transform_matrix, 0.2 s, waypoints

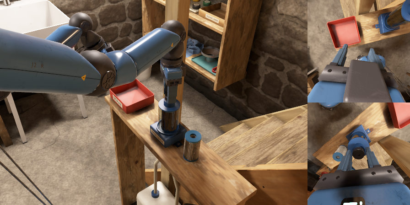R 611 89 189, 0 0 -100, 23 97 0, 43. L 483 285 189, 41 -10 -91, -24 -97 0, 66. Base. Camera 238 -594 781, 32 71 -63, 91 -42 0
right matrix: -0.972 0.233 -0.001 0.611 0.233 0.972 -0.004 0.089 0.000 -0.004 -1.000 0.189; gripper: 0.043
left matrix: 0.883 -0.237 0.406 0.483 -0.215 -0.972 -0.098 0.285 0.418 -0.001 -0.909 0.189; gripper: 0.066
base: 0.000 0.000 0.000

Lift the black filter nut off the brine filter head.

right matrix: -0.772 0.636 -0.003 0.611 0.636 0.772 -0.003 0.089 0.000 -0.005 -1.000 0.189
